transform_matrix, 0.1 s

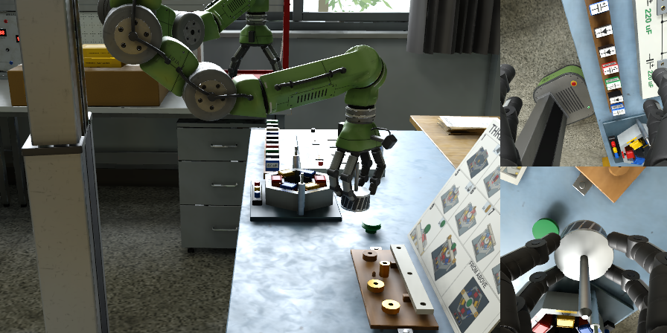R 487 -185 115, 0 -1 -100, -88 -48 0, 42, tips 19 -28 145, 18 30 146, -18 29 146, -18 -28 146. L 390 442 241, 0 0 -100, 88 -48 0, 126, tips 18 74 147, 18 -74 147, -18 -74 147, -18 74 147. Base. Camera 66 -1301 574, 16 93 -33, 98 -17 0
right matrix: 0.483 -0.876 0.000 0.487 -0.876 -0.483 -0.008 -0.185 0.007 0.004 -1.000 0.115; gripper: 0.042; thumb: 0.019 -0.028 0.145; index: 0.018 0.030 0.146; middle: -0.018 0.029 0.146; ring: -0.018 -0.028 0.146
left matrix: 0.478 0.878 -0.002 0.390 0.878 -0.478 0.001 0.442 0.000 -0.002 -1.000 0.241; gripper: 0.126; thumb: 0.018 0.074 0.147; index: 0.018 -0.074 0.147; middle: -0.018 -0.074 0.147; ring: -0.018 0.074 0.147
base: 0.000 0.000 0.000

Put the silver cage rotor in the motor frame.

right matrix: 0.568 -0.823 -0.005 0.487 -0.823 -0.568 0.000 -0.128 -0.003 0.004 -1.000 0.131; gripper: 0.027; thumb: 0.018 0.007 0.129; index: 0.018 -0.021 0.118; middle: -0.018 -0.021 0.117; ring: -0.018 0.021 0.118
left matrix: 0.478 0.878 -0.001 0.390 0.878 -0.478 0.000 0.442 0.000 -0.001 -1.000 0.241
